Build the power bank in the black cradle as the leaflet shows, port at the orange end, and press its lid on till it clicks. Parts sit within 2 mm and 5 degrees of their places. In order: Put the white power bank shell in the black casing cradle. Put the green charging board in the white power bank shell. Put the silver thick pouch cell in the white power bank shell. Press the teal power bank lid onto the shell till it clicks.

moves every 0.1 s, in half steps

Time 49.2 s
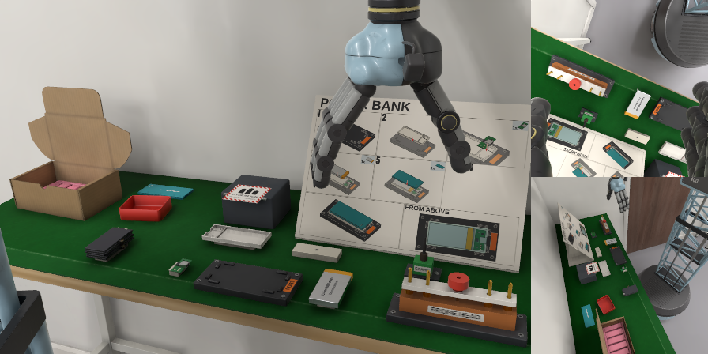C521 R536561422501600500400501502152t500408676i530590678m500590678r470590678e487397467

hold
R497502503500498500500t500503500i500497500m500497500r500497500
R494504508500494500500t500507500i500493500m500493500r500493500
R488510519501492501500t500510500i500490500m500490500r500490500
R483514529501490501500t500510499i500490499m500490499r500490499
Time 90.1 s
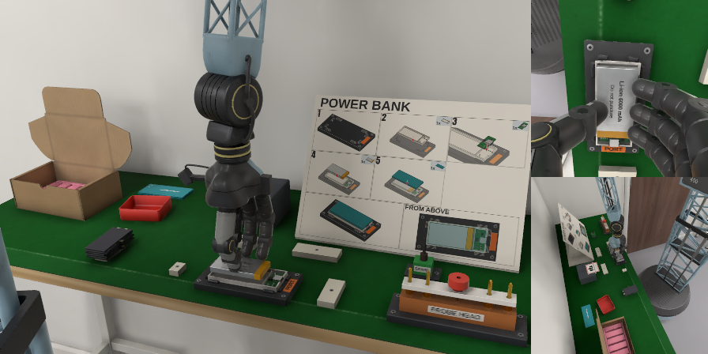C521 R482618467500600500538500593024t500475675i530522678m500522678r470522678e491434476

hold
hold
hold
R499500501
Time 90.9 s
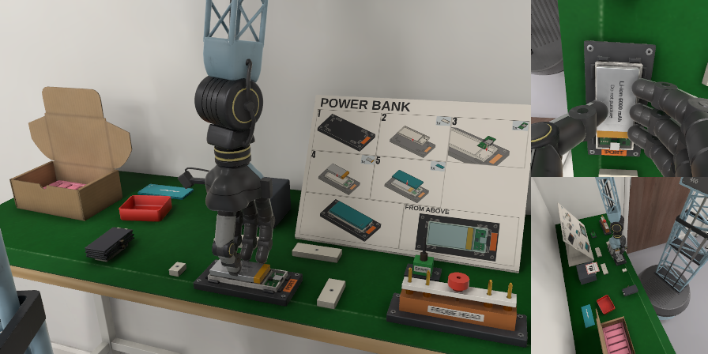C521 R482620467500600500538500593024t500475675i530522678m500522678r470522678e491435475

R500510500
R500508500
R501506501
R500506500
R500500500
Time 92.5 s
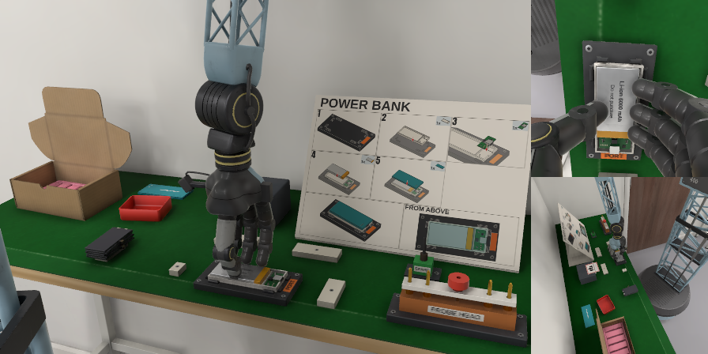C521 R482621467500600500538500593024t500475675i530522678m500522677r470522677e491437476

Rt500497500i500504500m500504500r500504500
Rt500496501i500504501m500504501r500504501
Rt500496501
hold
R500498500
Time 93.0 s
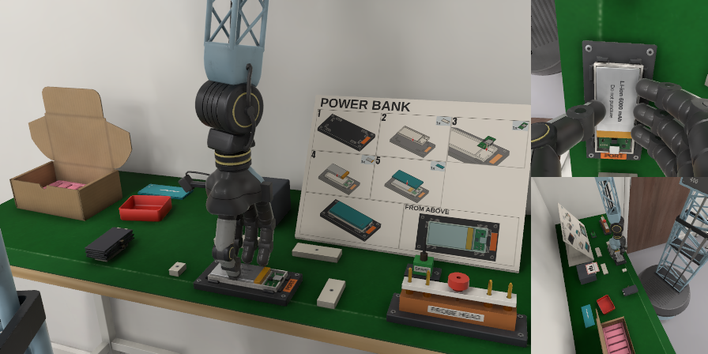C521 R482621467500600500538500593031t500472676i530526678m500526678r470526678e491437476

R500492500
R500482500
R495470507500490500500t500501500
R489460518500474500500t500501500
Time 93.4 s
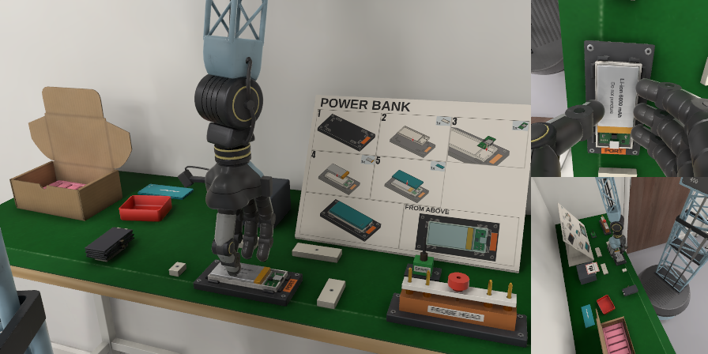C521 R482618467500600500536500593032t500471676i530526678m500526678r470526678e490433476

R475462535500456500500t500497500i500503500m500503500r500504500
R464468556500444500500i500504500m500504500
R454480571499434499500
R447488582499426499500
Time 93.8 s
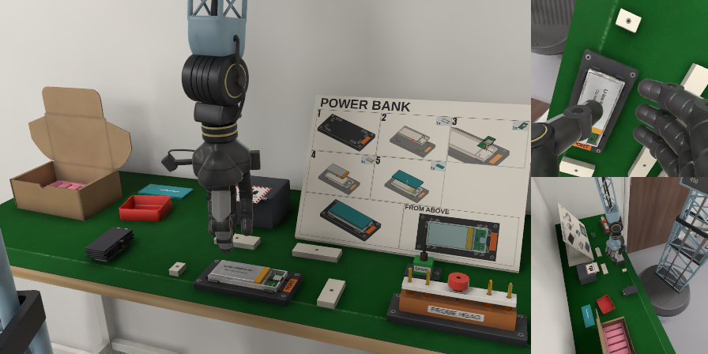C521 R475611477500600500500500600038t500468676i530529678m500530678r470530678e479426486

R443496586500418500500
R444498588500412500500
R447498585500406500500
R447498588500402500500
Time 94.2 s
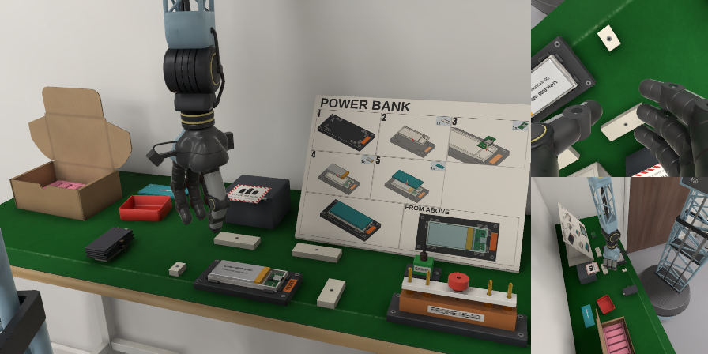C521 R464611495500600500442500581039t500468676i530530678m500530678r470530678e460425497

R448500589500400500500
R454500592501398499500
R458502594501398499500
R461502597500400500500
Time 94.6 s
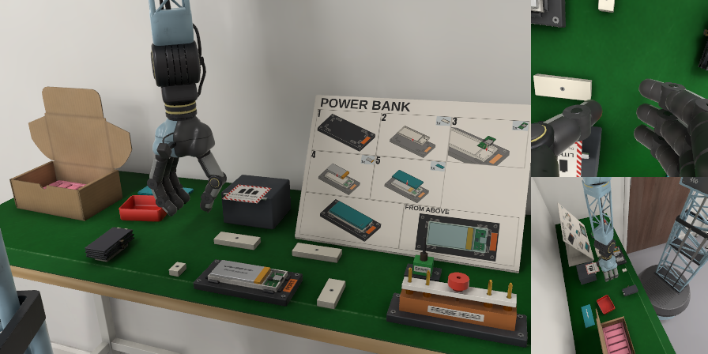C521 R454611513500600500403500523039t500468676i530530678m500530678r470530678e449426503

R466502597500402500500
R473502599501404501500
R477502601501408501500e548532481
R479502602503414500500e549544480
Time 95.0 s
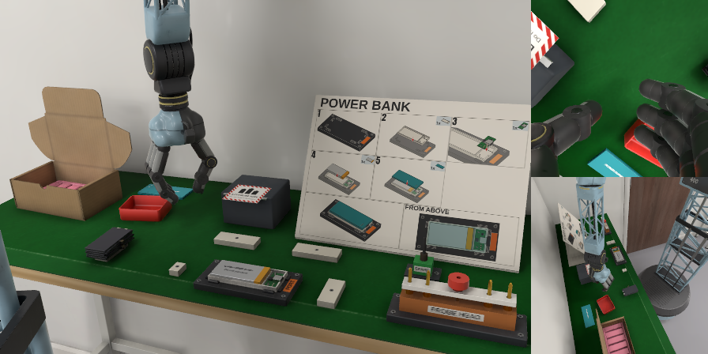C521 R448611533500600499410500456039t500468676i530530678m500530678r470530678e456431500

R477502601503420500500e539550484
R479504602503426500500
R477504601500434500500
R476508596500444500500
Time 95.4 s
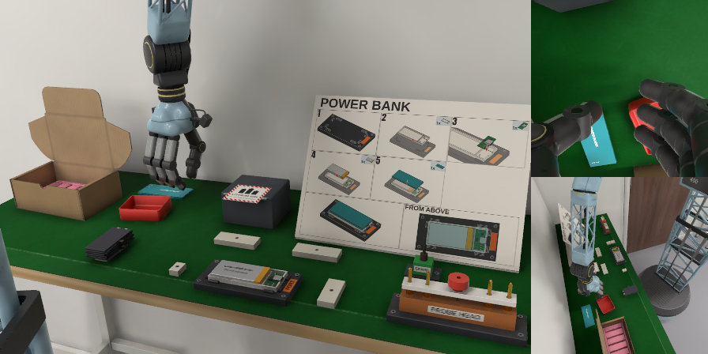C521 R443612554500600499445499417039t500468676i530530678m500530678r470530678e463443498

R471514588503460500500
R469522579503476500500
R465530563
R465536545
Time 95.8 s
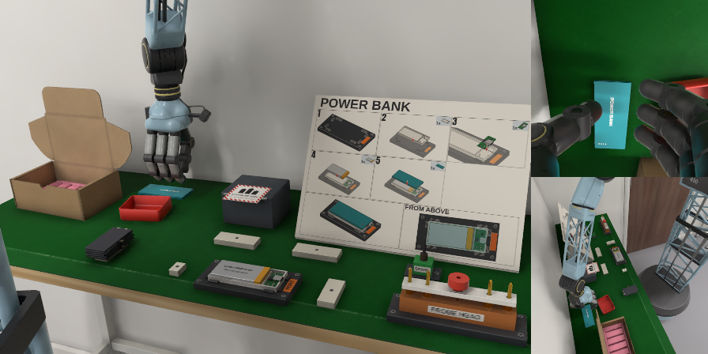C521 R437616570500600499463499407039t500468676i530530678m500530678r470530678e458457500

R468534524
R478526512
R487514504
R496506501
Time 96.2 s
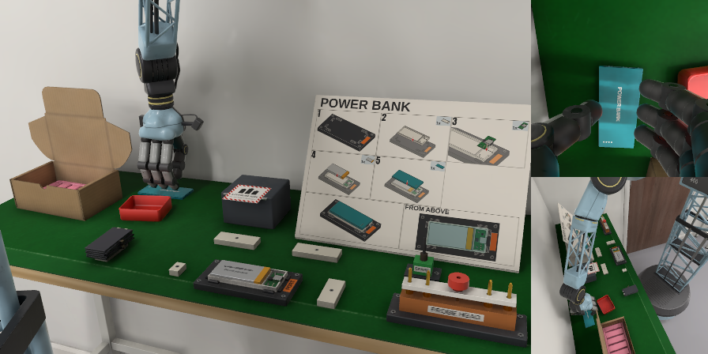C521 R433621573500600499462499407039t500468676i530530678m500530678r470530678e453464501

R499502499
hold
hold
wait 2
R497502500
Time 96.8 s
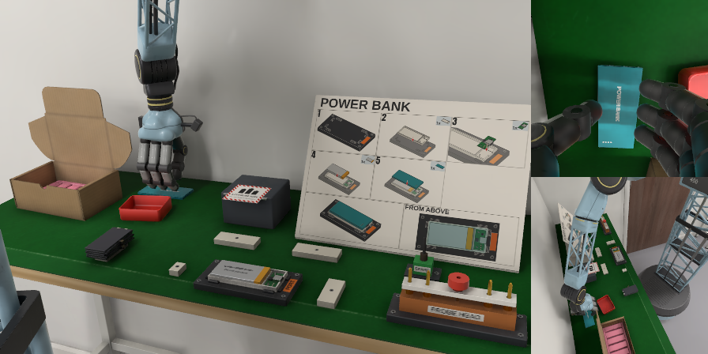C521 R432622573500600500462500407039t500468676i530530678m500530678r470530678e452464502

R494506500
R493508501
R494510500
R494510500
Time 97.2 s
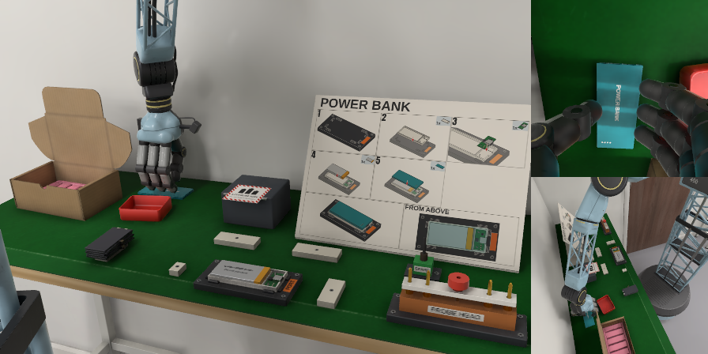C521 R431623573500600500462500407039t500468676i530530678m500530678r470530678e451465502

R496510498
R499508501
R499508501
R499508501
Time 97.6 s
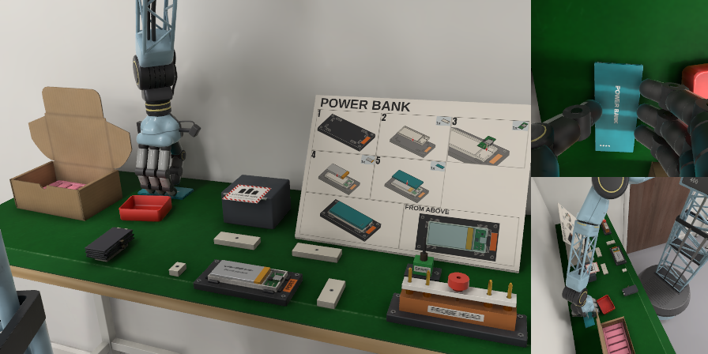C521 R431625573500600500462500407039t500468676i530530678m500530678r470530678e451467502

R499508499
R500508500
R500508500
R500506500
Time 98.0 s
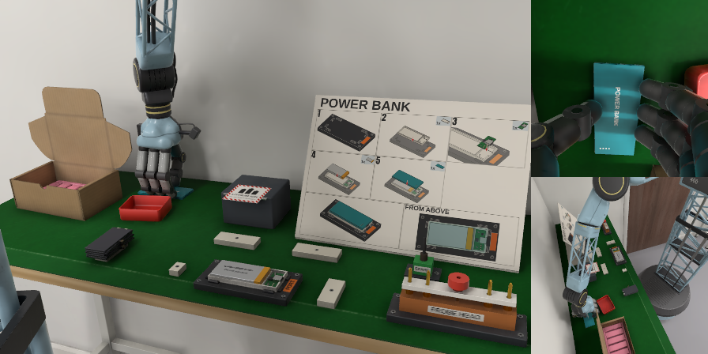C521 R431626574500600500462500407038t500468676i530530678m500530678r470530678e450468502

R500500500
Rt500499500
hold
R499500499t500498500
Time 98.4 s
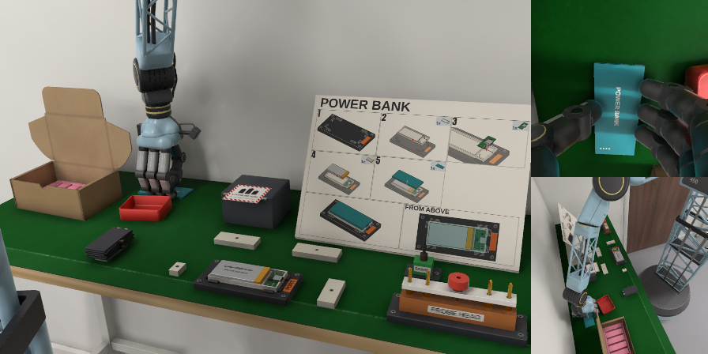C521 R431626574500600500462500407039t500468676i530530678m500530678r470530678e450468502

hold
hold
Rt500502500i500497500m500496500r500497500
Rt500505500i500494500m500494500r500495500
Rr500495500
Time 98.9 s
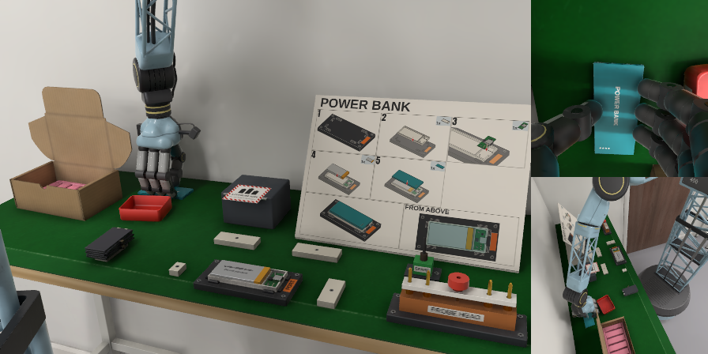C521 R431626573500600500462500407034t500469676i530527678m500527679r470527678e450468502

Rt500505500i500494500m500494500r500494500
Rt500505500
Rt500502499i500498499m500498499r500499499
Rt500505499i500497499m500497499r500498499
Rt500508497i500496498m500496498r500496498
Rr500496499
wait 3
R504490499
